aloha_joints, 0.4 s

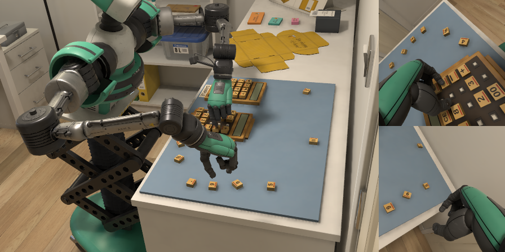R joints 116 82 -93 94 107 -64 -24, 550 -396 152, 1 0 -100, 83 55 1, 15, tips 14 26 125, 15 68 125, 7 44 74, -10 40 66, -21 39 59. L joints 100 32 -88 108 94 -65 -16, 436 -26 61, 0 18 -98, 0 98 18, 19, tips 15 -24 125, 15 -71 126, 6 -44 73, -10 -40 64, -21 -39 59. Torso joints 156. Base. Camera 803 -1206 844, -31 78 -55, 95 31 -9
[1.747, 0.564, -1.533, 1.884, 1.641, -1.139, -0.275, 0.19, 0.015, -0.024, 0.125, 0.015, -0.071, 0.126, 0.006, -0.044, 0.073, -0.010, -0.040, 0.064, -0.021, -0.039, 0.059, 2.021, 1.438, -1.623, 1.648, 1.860, -1.110, -0.415, 0.15, 0.014, 0.026, 0.125, 0.015, 0.068, 0.125, 0.007, 0.044, 0.074, -0.010, 0.040, 0.066, -0.021, 0.039, 0.059, 0.156, 0.000, 0.000, 0.000]

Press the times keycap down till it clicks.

[1.721, 0.563, -1.549, 1.878, 1.615, -1.118, -0.284, 0.19, 0.015, -0.023, 0.125, 0.015, -0.069, 0.126, 0.006, -0.044, 0.074, -0.010, -0.040, 0.066, -0.021, -0.039, 0.059, 2.021, 1.433, -1.624, 1.643, 1.860, -1.110, -0.415, 0.15, 0.015, 0.027, 0.125, 0.015, 0.068, 0.126, 0.006, 0.044, 0.074, -0.010, 0.040, 0.065, -0.021, 0.039, 0.060, 0.155, 0.000, 0.000, 0.000]
